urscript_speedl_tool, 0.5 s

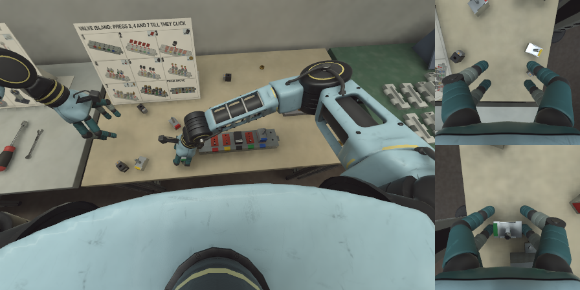R -145 540 193, -43 90 -2, -4 0 100, 39, tips 19 -28 131, 19 28 131, -19 31 132, -19 -31 132. L -348 406 245, 22 98 2, 9 0 -100, 61, tips 19 38 131, 19 -38 131, -19 -38 131, -19 39 131. Base. Camera 570, 0 92 40, 100 0 0

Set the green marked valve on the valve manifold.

speedl(in_tool([-0.063, 0.027, -0.148, 0.01, 0.00, -0.01]), a=5) # right
rq_move(164) # right
set_thumb([0.000, 0.000, 0.000]) # right
set_index([0.000, 0.000, 0.000]) # right
set_middle([0.000, -0.005, -0.002]) # right
set_ring([0.000, 0.004, -0.002]) # right
speedl(in_tool([-0.001, 0.000, 0.000, 0.00, 0.00, 0.00]), a=5) # left
rq_move(117) # left
set_thumb([0.000, 0.000, 0.000]) # left
set_index([0.000, 0.000, 0.000]) # left
set_middle([0.000, 0.000, 0.000]) # left
set_ring([0.000, 0.000, 0.000]) # left
set_base([0.000, 0.000, 0.000])
